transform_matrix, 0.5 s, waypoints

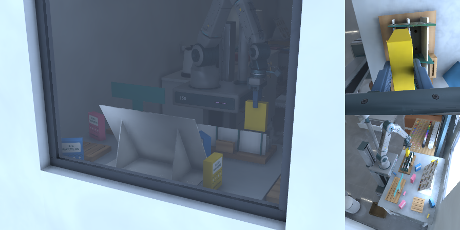R 276 342 1005, 0 0 -100, 100 0 0, 33. Base. Camera 2051 885 1507, -84 -45 -29, -47 88 -1
matrix: -0.003 1.000 0.004 0.276 1.000 0.003 -0.002 0.342 -0.002 0.004 -1.000 1.005; gripper: 0.033
base: 0.000 0.000 0.000

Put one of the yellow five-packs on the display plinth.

matrix: -0.003 1.000 0.003 0.277 1.000 0.003 -0.003 0.341 -0.003 0.003 -1.000 0.956; gripper: 0.030
